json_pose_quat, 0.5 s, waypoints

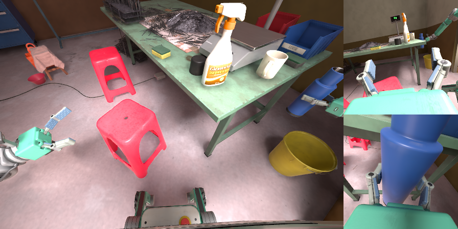R 547 -692 630, 91 36 -21, 37 -93 0, 72. L 359 289 735, 47 -85 22, -88 -48 3, 116. Base. Head -3 51. Camera 118 -6 1053, 63 -3 -78, -5 -100 0
{"right": {"position": [0.547, -0.692, 0.630], "rotation": [0.120, -0.764, -0.146, -0.616], "gripper": 0.072}, "left": {"position": [0.359, 0.289, 0.735], "rotation": [0.409, 0.543, -0.308, 0.666], "gripper": 0.116}, "base": [0.000, 0.000, 0.000], "head": [-0.050, 0.886]}

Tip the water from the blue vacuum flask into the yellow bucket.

{"right": {"position": [0.547, -0.691, 0.599], "rotation": [0.120, -0.764, -0.146, -0.617], "gripper": 0.062}, "left": {"position": [0.359, 0.289, 0.701]}}
